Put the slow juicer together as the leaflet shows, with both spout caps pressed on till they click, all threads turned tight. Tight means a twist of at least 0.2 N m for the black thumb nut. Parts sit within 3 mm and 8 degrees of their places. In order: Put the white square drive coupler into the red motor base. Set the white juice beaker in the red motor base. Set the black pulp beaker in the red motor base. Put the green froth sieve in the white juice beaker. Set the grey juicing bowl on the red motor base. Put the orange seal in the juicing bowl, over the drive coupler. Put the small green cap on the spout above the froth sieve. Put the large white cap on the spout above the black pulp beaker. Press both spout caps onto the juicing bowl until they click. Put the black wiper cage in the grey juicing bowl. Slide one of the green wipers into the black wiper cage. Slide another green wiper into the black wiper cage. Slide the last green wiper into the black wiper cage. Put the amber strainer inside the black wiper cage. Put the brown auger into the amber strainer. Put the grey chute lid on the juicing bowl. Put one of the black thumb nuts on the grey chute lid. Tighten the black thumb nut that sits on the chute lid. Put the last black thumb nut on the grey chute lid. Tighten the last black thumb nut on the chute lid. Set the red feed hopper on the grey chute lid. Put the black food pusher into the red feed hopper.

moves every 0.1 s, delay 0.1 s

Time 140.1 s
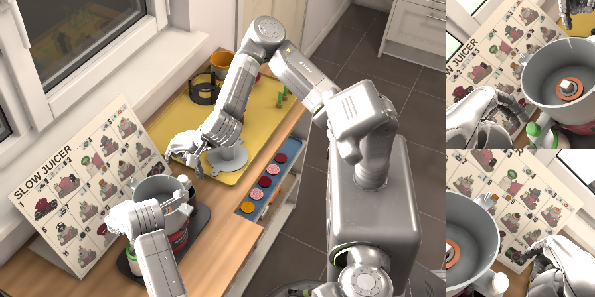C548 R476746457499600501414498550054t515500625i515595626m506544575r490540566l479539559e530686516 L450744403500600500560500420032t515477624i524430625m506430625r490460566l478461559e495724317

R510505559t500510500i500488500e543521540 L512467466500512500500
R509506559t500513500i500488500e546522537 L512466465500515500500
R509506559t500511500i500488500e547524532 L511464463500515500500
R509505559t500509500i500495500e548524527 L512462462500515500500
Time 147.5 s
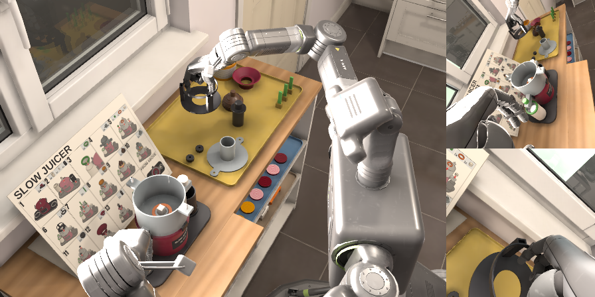C548 R484738521500600500414500551038t513512625i519586627m507543574r490540566l478539560e576708544 L464703357500600501507501400032t515477624i524430625m506430625r490460566l478461559e506708300

R488488444 L501497499500500500500
R488489443
R489489444
R488489445e460474477
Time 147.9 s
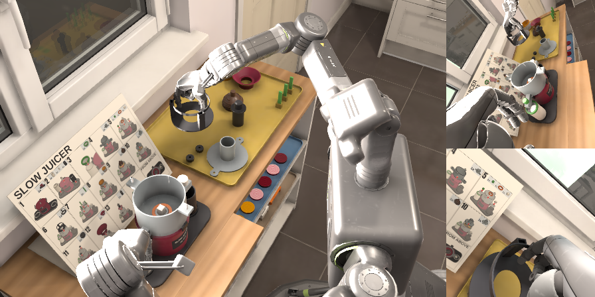C548 R478734498500600500414500551038t513512625i519586627m507543574r490540566l478539560e560699539 L464703356500600500507500400032t515477624i524430625m506430625r490460566l478461559e506708300

R488489444
R488488444
R489489444
R489489445e463480463
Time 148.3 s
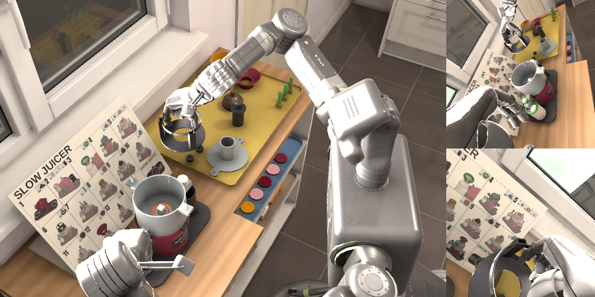C548 R473730476500600501414500551038t513512625i519586627m507543574r490540566l478539560e544689528 L464703356500600500507500400032t515477624i524430625m506430625r490460566l478461559e506708300

R488489444e465480459
R488489445e468482457
R489490445e469487455
R489492446499500501500e473488454
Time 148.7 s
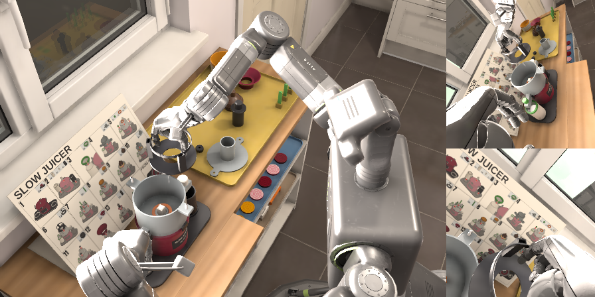C548 R468726453500600501414500551038t513512625i519586627m507543574r490540566l478539560e529681512 L464703356500600500507500400032t515477624i524430625m506430625r490460566l478461559e506709300

R489500449
R488507455
R491511467
R494509478
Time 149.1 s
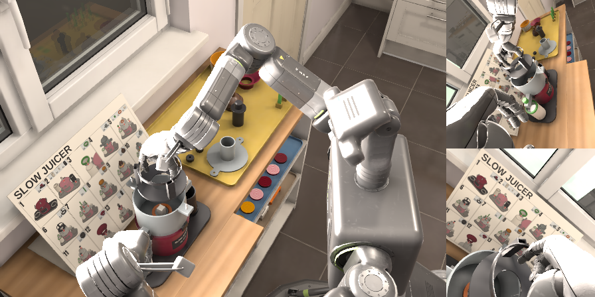C548 R463727432500600500414500551038t513511625i519586627m507543574r490540566l478539560e519678494 L464703356500600501507501400032t515477624i524430625m506430625r490460566l478461559e506708300

R498505490
hold
hold
hold
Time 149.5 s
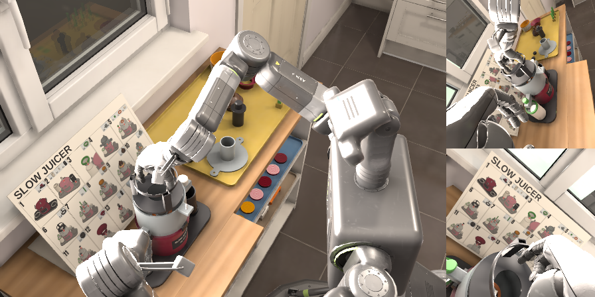C548 R461729428500600500414500551038t513511625i519586627m507543574r490540566l478539560e515680488 L464703356500600501507501400032t515477624i524430625m506430625r490460566l478461559e506708300

hold
R501499501
hold
R502500503
R502500504
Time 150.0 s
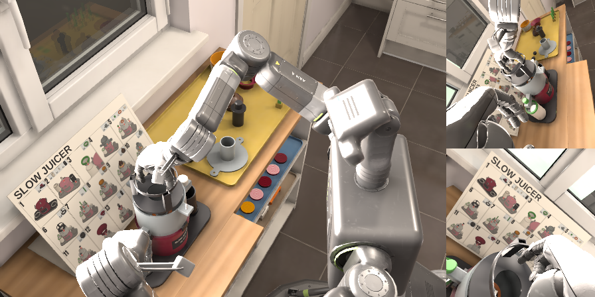C548 R461729428500600500414500551038t513511625i519586627m507543574r490540566l478539560e515680489 L464703356500600501507501400032t515477624i524430625m506430625r490460566l478461559e506708300

hold
hold
hold
R501498501499500498500
R500499501498500497500
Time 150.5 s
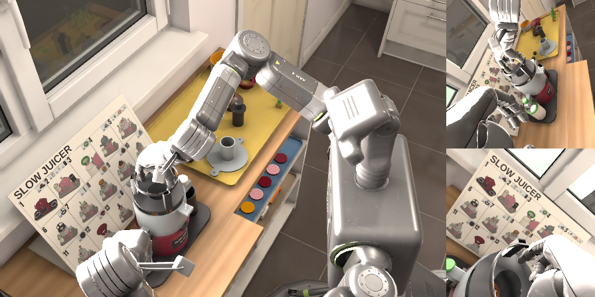C548 R461730429500600500414500551038t513511625i519586627m507543574r490540566l478539560e516680489 L464703356500600501507501400032t515477624i524430625m506430625r490460566l478461559e506708300

R500499501498500496500
R500499501498500496500
R500499501498501497500
R500500501497501497500
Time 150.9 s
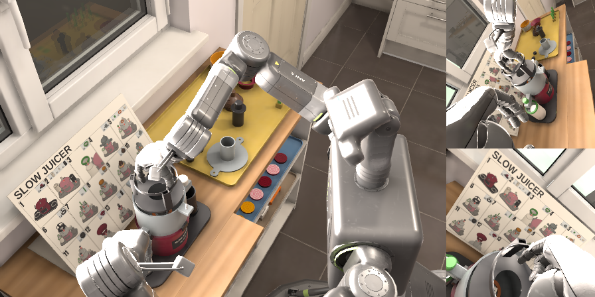C548 R461730429505600497414506551038t513511625i519586627m507543574r490540566l478539560e515681490 L464703356500600501507501400032t515477624i524430625m506430625r490460566l478461559e506708300

R501502501
R501504502
R501505502
R500504502
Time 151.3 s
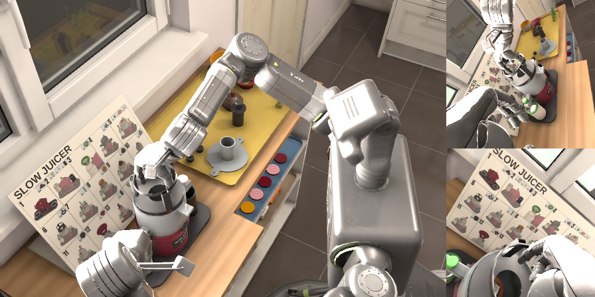C548 R461731429508600495415509551038t513511625i519586627m507543574r490540566l478539560e515682490 L464703356500600501507501400032t515477624i524430625m506430625r490460566l478461559e506708300

R500504501501500501500
R500504501e500499499
R501503501501500502500
R502502501501500502500
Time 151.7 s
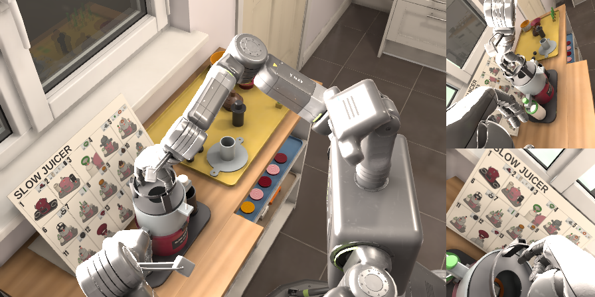C548 R461733429507600496414508551038t513511625i519586627m507543574r490540566l478539560e514683490 L464703356500600501507501400032t515477624i524430625m506430625r490460566l478461559e506708300

hold
hold
hold
hold
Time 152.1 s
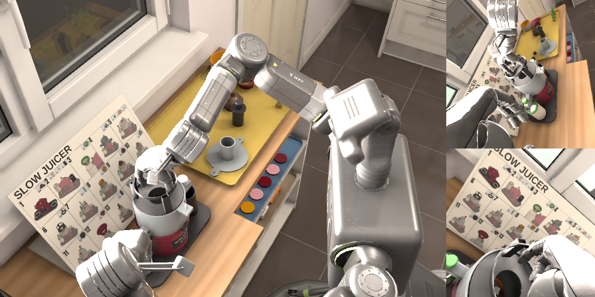C548 R461734429506600497414506551038t513511625i519586627m507543574r490540566l478539560e514682490 L464703356500600501507501400032t515477624i524430625m506430625r490460566l478461559e506708300

R502501500501500502500
R503503499501500504500
R503505499501500504500
R503506500501501503500
R503511500502501503500
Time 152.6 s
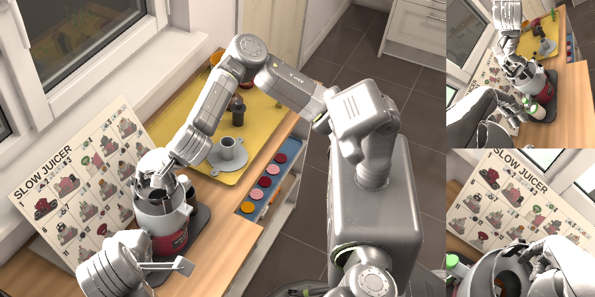C548 R461735429502600498414503551038t513511625i519586627m507543574r490540566l478539560e514682490 L464703356500600501507501400032t515477624i524430625m506430625r490460566l478461559e506708300

R503517500
R502522501
R501524501
R501519501e497506499
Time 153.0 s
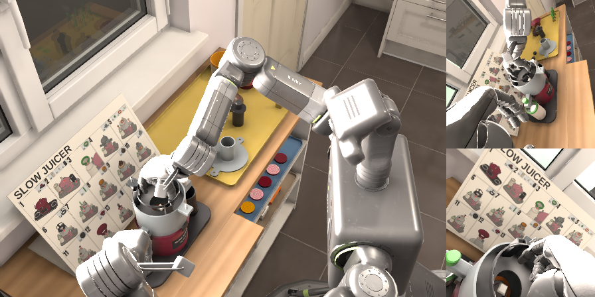C548 R461742429499600500415499552038t513511625i519586627m507543574r490540566l478539560e513685489 L464703356500600501507501400032t515477624i524430625m506430625r490460566l478461559e506708300

R501512501e498504499
Re500500500
hold
hold
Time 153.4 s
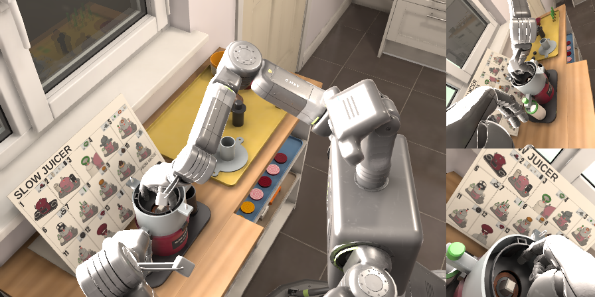C548 R461748429499600500415499552038t513511625i519586627m507543574r490540566l478539560e512687489 L464703356500600501507501400032t515477624i524430625m506430625r490460566l478461559e506708300

hold
R501503501500499501500
R501508501
R501509501
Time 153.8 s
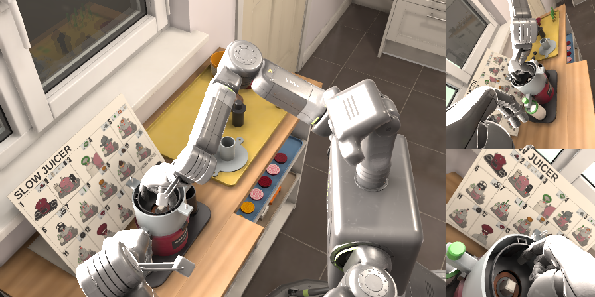C548 R461749429498600500414499551038t513511625i519586627m507543574r490540566l478539560e512687489 L464703356500600501507501400032t515477624i524430625m506430625r490460566l478461559e506708300

R501506501
hold
hold
hold
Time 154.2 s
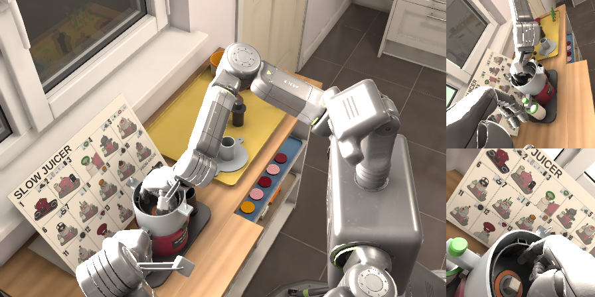C548 R461752429498600500414499551038t513511625i519586627m507543574r490540566l478539560e511689489 L464703356500600501507501400032t515477624i524430625m506430625r490460566l478461559e506708300

Rt501508500i502491500
Rt501510500i502490500
hold
hold
hold
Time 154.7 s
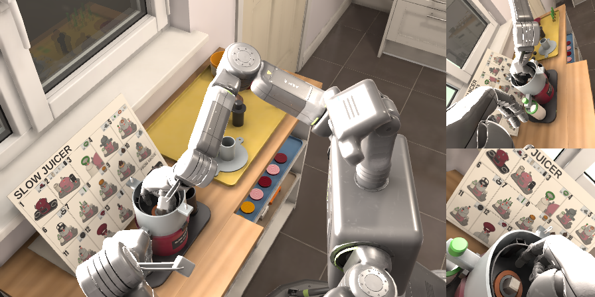C548 R461752429498600500414499551025t514520625i521577627m507543574r490540566l478539560e511689489 L464703356500600501507501400032t515477624i524430625m506430625r490460566l478461559e506708300

R501500501
hold
hold
hold
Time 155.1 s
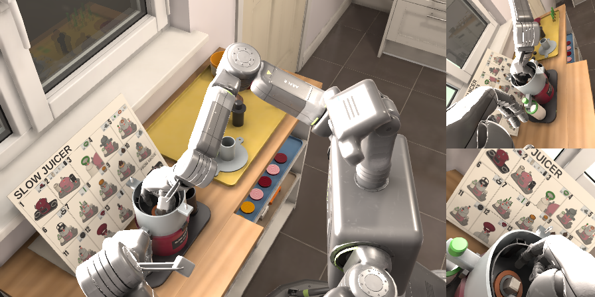C548 R461752429498600500414499551023t514521625i521577627m507543574r490540566l478539560e511689489 L464703356500600501507501400032t515477624i524430625m506430625r490460566l478461559e506708300

R501490500
R501481500
R501474501
R501476501
R501484501
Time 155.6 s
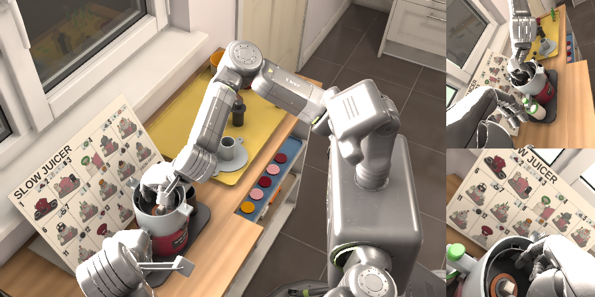C548 R461746429498600500414499551023t514521625i521577627m507543574r490540566l478539560e512687490 L464703356500600501507501400032t515477624i524430625m506430625r490460566l478461559e506708300

R501493501
hold
hold
R506491509t501506499i494492498
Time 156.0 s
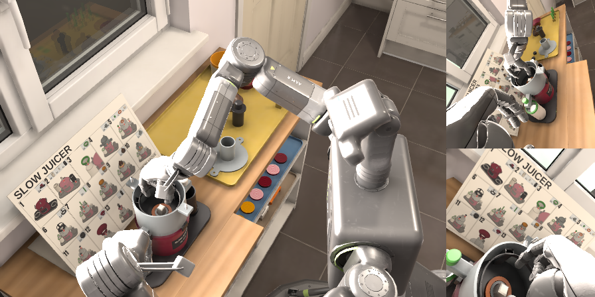C548 R461742429498600500414499551023t514521625i521577627m507543574r490540566l478539560e513685490 L464703356500600501507501400032t515477624i524430625m506430625r490460566l478461559e506708300

R510481519
R515471530t501505500i496493499e520486528
R519467537t500499500i499499500e525485532
R523467543t501506498i501492498m500500499r500500499l500500499e530488538
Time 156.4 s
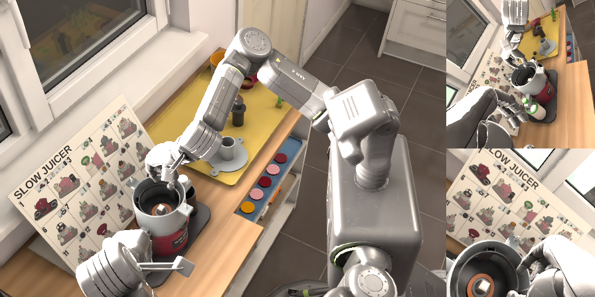C548 R465734437498600500414499551014t515527624i515569626m507543574r490540566l478539560e517682496 L464703356500600501507501400032t515477624i524430625m506430625r490460566l478461559e506708300

R525472546t500501500i500497500m499500500r501500500l501500500e532494539
R526477548t501506499i501493499m500500499r500500499l501500499e535499541
R528483550t501511497i502488497m500500497r500500497l500500497e538504541 L501499501
R529490551501499499500t499498501i499502501m500500501r499500500l500500501e540510541
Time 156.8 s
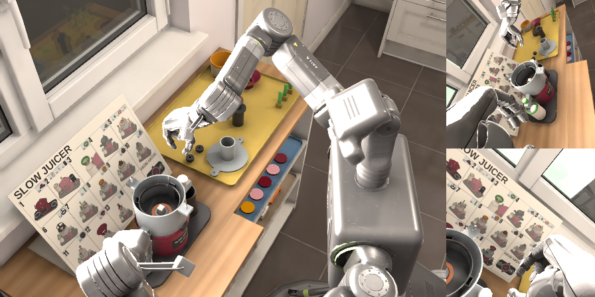C548 R475724456498600499414498551006t516531623i516562625m506543573r490540565l479539559e531679513 L464703356500600501507501400032t515477624i524430625m506430625r490460566l478461559e506708300

R531496551t499494502l500500501e542516540
R532501551i498508502m500500502r500500502e545521539
R532505550e547525536
R532508550e549529532
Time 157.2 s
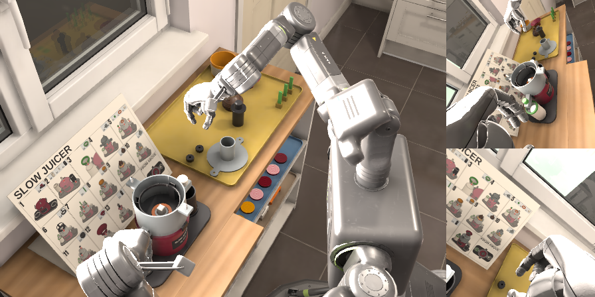C548 R488723476498600500414499550011t515528625i515565626m506543575r490540566l479539559e548685529 L464703356500600501507501400032t515477624i524430625m506430625r490460566l478461559e506709300

R531508549e551532528
R531509549500500499500
R532508550
R532508550
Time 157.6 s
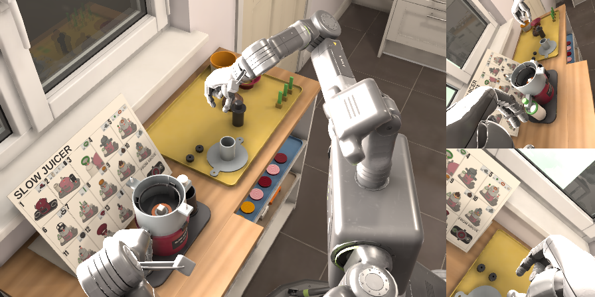C548 R500727497499600500413499550011t515528625i515565626m506543575r490540566l479539559e570698541 L464703356500600501507501400032t515477624i524430625m506430625r490460566l478461559e506708300

R532508549
R532509548
R532510548501499499500
R532512548e544542491
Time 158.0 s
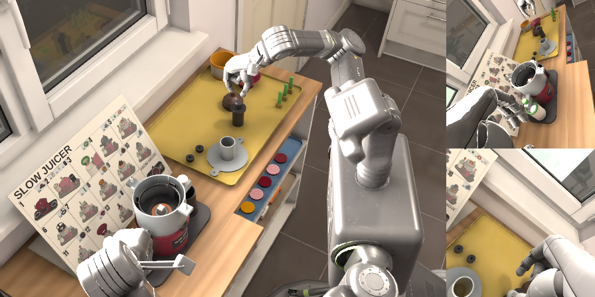C548 R513731517499600500413499550011t515528625i515565626m506543575r490540566l479539559e591715544 L464703357500600501507501400032t515477624i524430625m506430625r490460566l478461559e506708300

R532515546
R532519543
R533523543
R533526540e536533477
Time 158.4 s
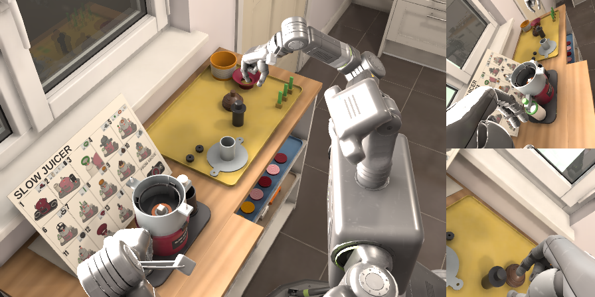C548 R526738535500600500413500549011t515528625i515565626m506543575r490540566l479539559e609732539 L464703357500600501507501400032t515477624i524430625m506430625r490460566l478461559e506708300

R533529539e532532475
R532532535e529529474
R532534534e526524474
R531534531e522521475
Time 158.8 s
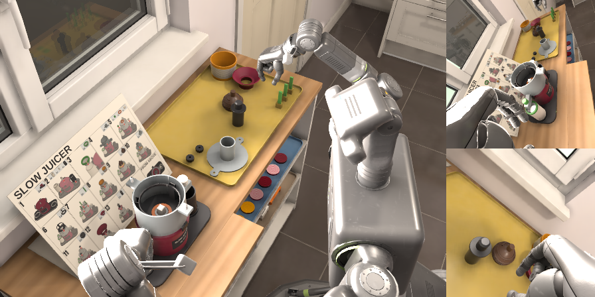C548 R540750551500600500413500549011t515528625i515565626m506543575r490540566l479539559e623745529 L464703357500600500507500400032t515477624i524430625m506430625r490460566l478461559e506708300

R528531528e518516478
R521524521e512511484
R515517514e508507489
R507508507e503503495
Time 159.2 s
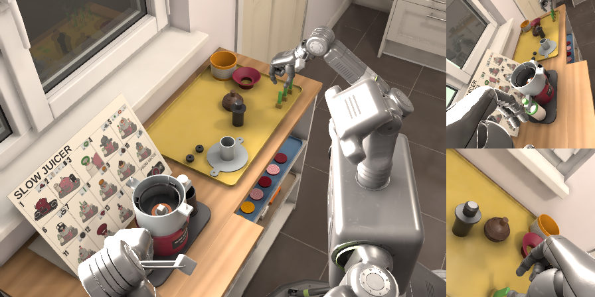C548 R550762562500600500413500549011t515528625i515565626m506543575r490540566l479539559e631752520 L464703357500600500507500400032t515477624i524430625m506430625r490460566l478461559e506708300

R502502502
hold
hold
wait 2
R498499498
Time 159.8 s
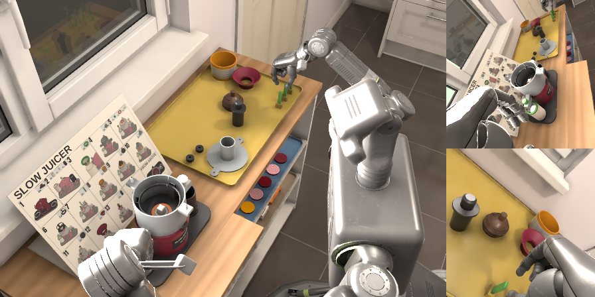C548 R551764563500600500413499549011t515528625i515565626m506543575r490540566l479539559e632753519 L464703357500600500507500400032t515477624i524430625m506430625r490460566l478461559e506708300

hold
R499498498
hold
hold
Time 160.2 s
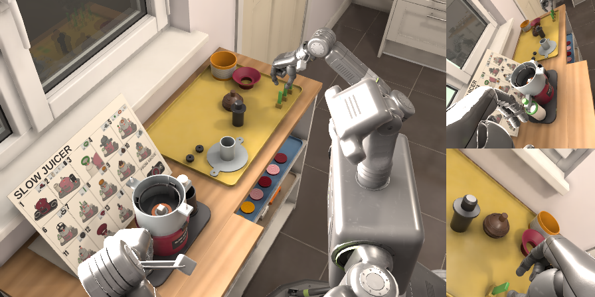C548 R551763562500600500413499549011t515528625i515565626m506543575r490540566l479539559e632753519 L464703357500600500507500400032t515477624i524430625m506430625r490460566l478461559e506708300

hold
R499508500500501499500
R498517500
R499520499e502507493
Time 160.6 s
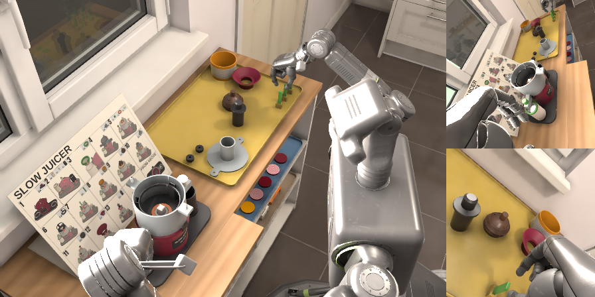C548 R551765562500600500413500550011t515528625i515565626m506543575r490540566l479539559e632753518 L464703357500600500507500400032t515477624i524430625m506430625r490460566l478461559e506708300

R500517499500501500500e502508493
R500509499
hold
R499499500
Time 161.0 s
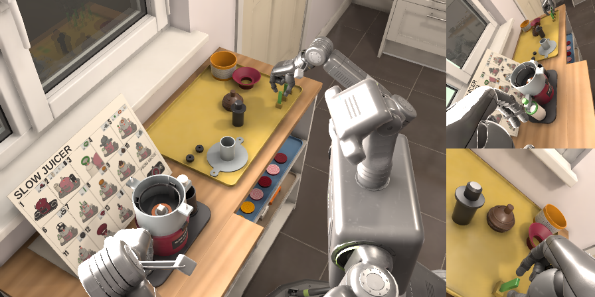C548 R551771562501600500414500551011t515528625i515565626m506543575r490540566l479539559e633755516 L464703357500600500507500400032t515477624i524430625m506430625r490460566l478461559e506709300

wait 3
Rt500504500i500496500
Rt500507500i501494500
Ri501494500
Rt500506500i501493500
